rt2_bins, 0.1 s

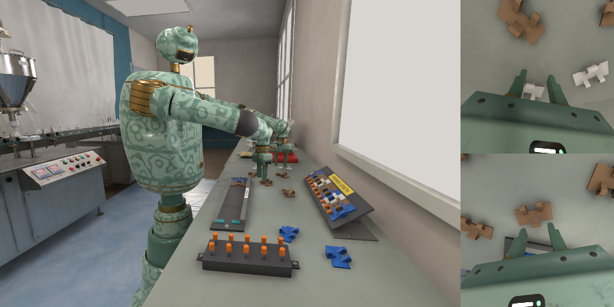R 418 89 39, 0 1 -100, 45 -89 -1, 42. L 525 318 40, -1 0 -100, -89 45 1, 42. Base. Camera 405 -893 365, -13 97 -21, 99 13 -2

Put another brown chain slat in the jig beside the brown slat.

0 128 129 127 128 128 128 159 133 135 128 128 128 127 159 128 128 128
